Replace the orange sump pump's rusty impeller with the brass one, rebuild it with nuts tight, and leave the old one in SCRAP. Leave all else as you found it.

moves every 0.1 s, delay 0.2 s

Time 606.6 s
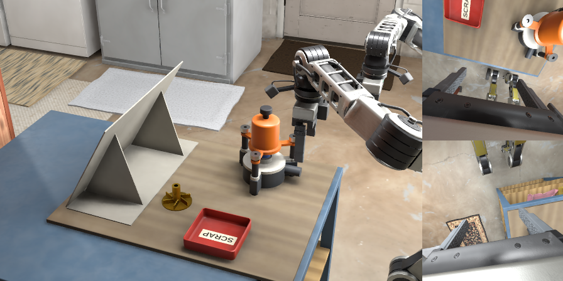C532 R605703606500600500464500407110e638660669 L552686541500600500535500593110e580642476

hold
B500500504
B500500513
B500500525
L500500499 B500500538
R500500499 B500500549
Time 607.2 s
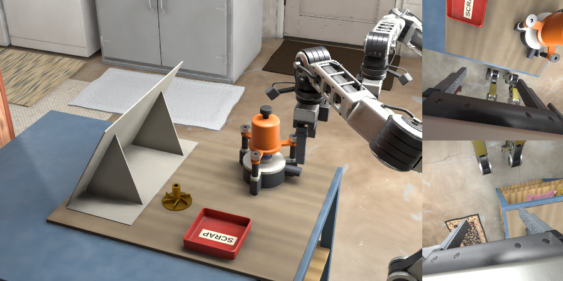C532 R604703604500600500467500406110e636660668 L552686538500600500533500594110e582642474

L500500499 B500500558
R499500499 L500500499 B500500566
B500500571
B500500574
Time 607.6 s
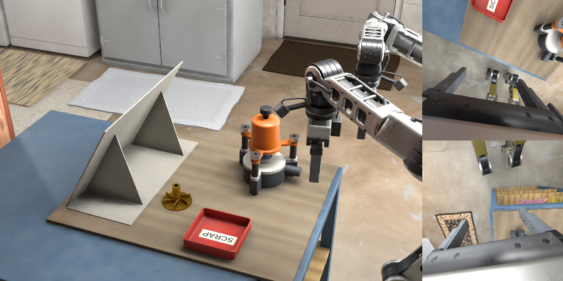C532 R596703592500600500482500402110e620660662 L556686519500600500518500598110e594642462

B500500576
L501500500 B500500575
B500500571
L500500500 B500500565
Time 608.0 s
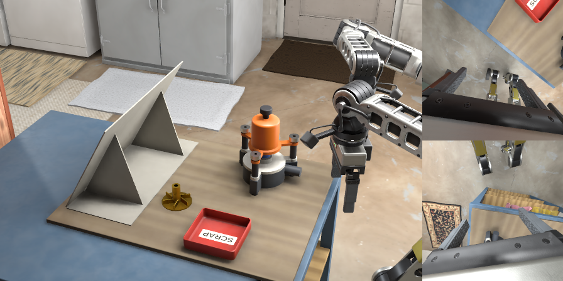C532 R589704574500600500505500400110e597660647 L566686494500600500495500600110e616642447

B500500558
B500500548
B500500537
R500500501 L499500501 B500500525
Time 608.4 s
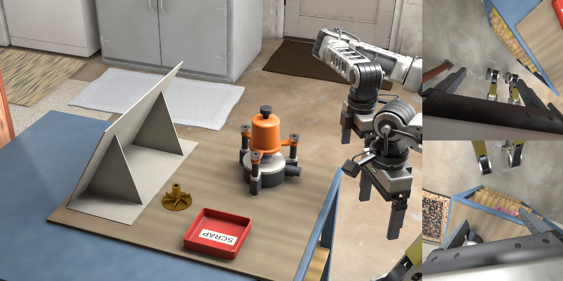C532 R586703558500600500524500403110e579660630 L580686474500600501476500597110e638642438

B500500513
R500500501 L499500501 B505500504
B518500500
B533500499
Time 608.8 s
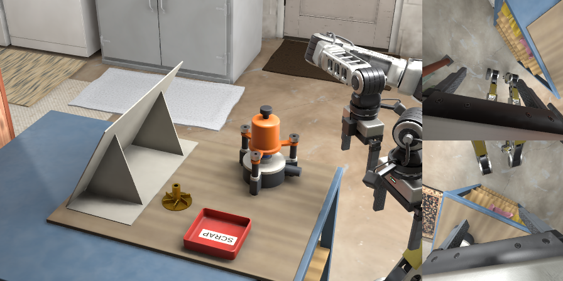C532 R586703552500600500530500405110e573660622 L585686469500600500470500595110e648642436

B542500499
B540500500
B528500501
hold
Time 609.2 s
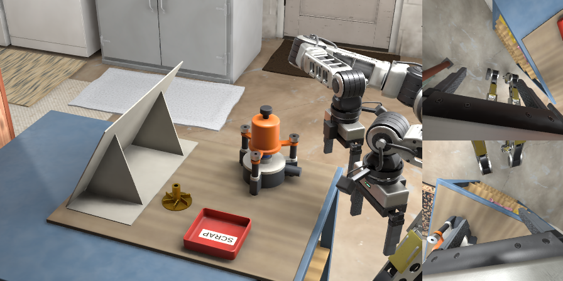C532 R572704548500600500530500405110e562660619 L570686465500600500470500595110e636642432

hold
hold
hold
hold
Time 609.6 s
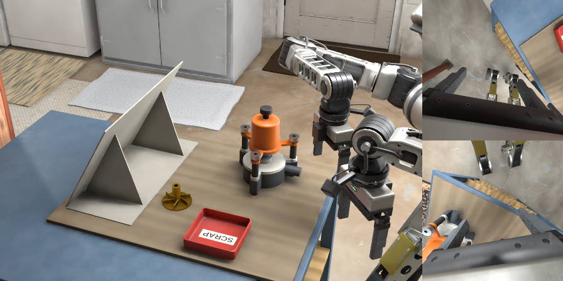C532 R568703547500600500530500405110e554660617 L566686463500600500470500595110e629642430

hold
R500498500500501500460
R499492502500506500460
R498485504500514500460
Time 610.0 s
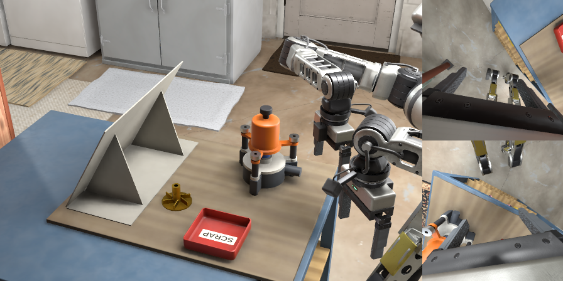C532 R568703547500600500530500405110e555660617 L566686463500600500470500595110e629642430

R497484509500529500466
R495487512500542500500
R494493514500547500500e509490516
R494497514500548500500e509492517
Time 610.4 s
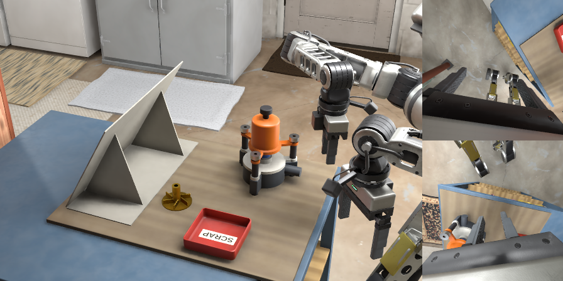C532 R567698549500600500498500400036e556657619 L566686463500600500470500595110e629642430

R495499514500549500500e509494516
R495500514500549500500e508497516
R494501514500549500500e508497515
R494501514500549500500e509496515
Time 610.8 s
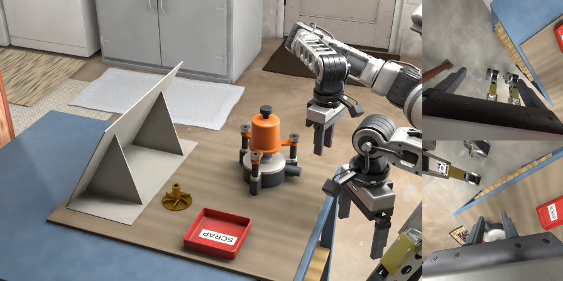C532 R564696556500600500432500427036e560654626 L566686463500600500470500595110e629642430

R495500514500548500500e509497514
R495500514500548500500e509499514
R494500514500549500500e509499513
R494500514500549500500e509499512
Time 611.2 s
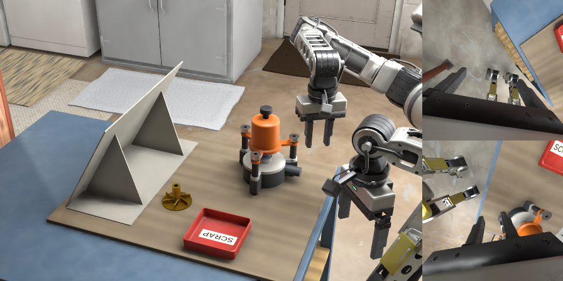C532 R562696562500600500400500492036e564652632 L566686463500600500470500595110e629642430

R494500514500549500500e510498513
R495501514500549500500
R495500514500548500500
R494500514501548500500
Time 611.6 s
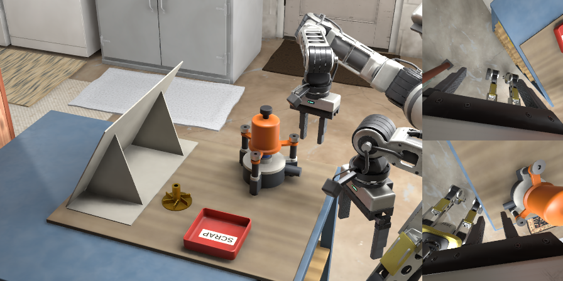C532 R560697568500600500421500562036e568652638 L566686463500600500470500595110e629642430

R494500514501549500500
R494500514500549500500e510500511
R494500515500549500500e510500511
R495500514500549500500e509501510
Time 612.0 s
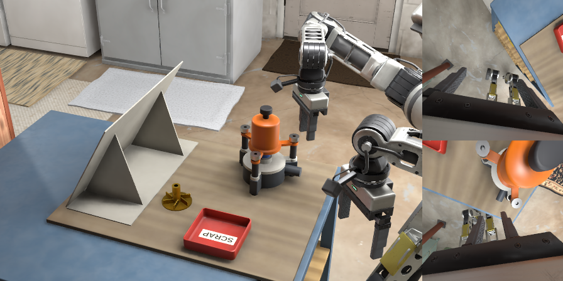C532 R557697574500600500483500599036e572653643 L566686463500600500470500595110e629642430

R495501514500548500500e509502510
R494501514500548500500e509502509
R494501514500549500500
R494502514500549500500
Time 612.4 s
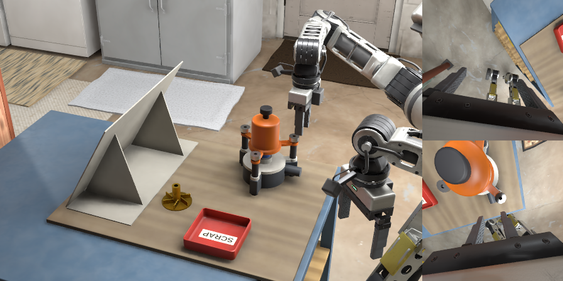C532 R555697581500600500554500584036e576653648 L566686463500600500470500595110e629642430

R494506514500548500500
R495510513501545500500
R497513509501533500500
R498514505500519500500
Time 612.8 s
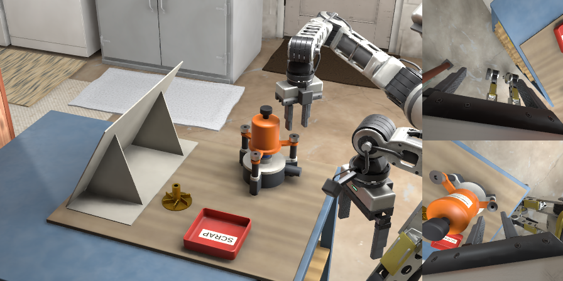C532 R552699587500600500596500527036e580656652 L566686463500600500470500595110e629642430

R499510502500509500500
R500505501
hold
hold
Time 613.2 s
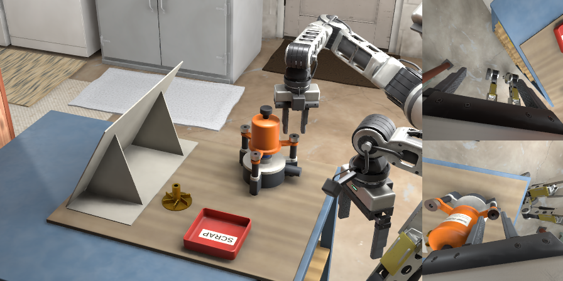C532 R552704589500600500600500501036e581659654 L566686463500600500470500595110e629642430

hold
R501508500
R501515500
R501513500
R500508500
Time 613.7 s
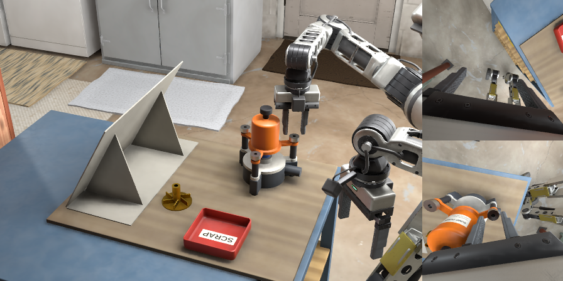C532 R552705589500600500600500501036e581659654 L566686463500600500470500595110e629642430

R500504500
hold
hold
R500500500500500500464
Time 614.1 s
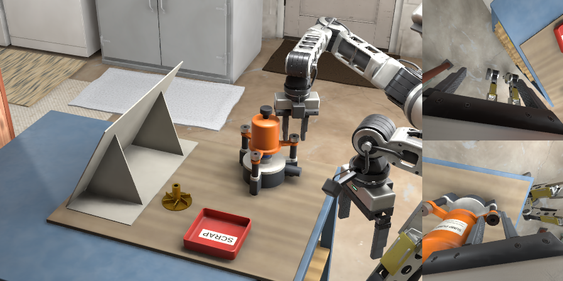C532 R552709589500600500600500501036e581661654 L566686463500600500470500595110e629642430

hold
hold
hold
R500500500500496500500
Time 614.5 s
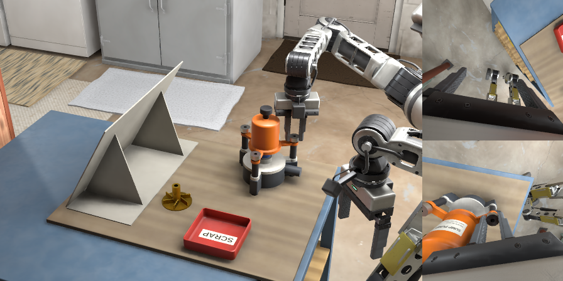C532 R552709589500600500600500501025e581661655 L566686463500600500470500595110e629642430

R500500500500478500500e501497500
R500500500500459500500
R500500500500450500500
R500500500500448500500
